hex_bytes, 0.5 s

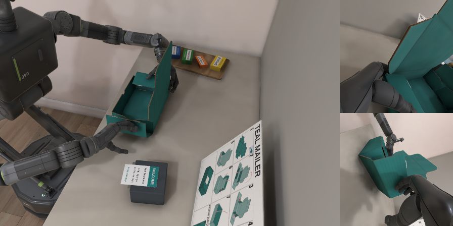R -119 802 649, 74 65 17, 24 -48 84, 66, tips 15 6 125, 21 87 125, 4 87 125, -12 88 121, -27 90 109. L -10 810 985, -42 46 -78, -90 -9 43, 96, tips 31 12 122, 20 -97 126, 4 -106 125, -12 -107 121, -28 -104 102. Base. Camera 1674, 3 71 70, 100 -4 0

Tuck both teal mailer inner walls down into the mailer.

8B6AB88CA6277FB9B24F48008008008008008007F38068008008008008008008008087F97FC80080080022B80080080080C806800800800800800800800800800800800800800
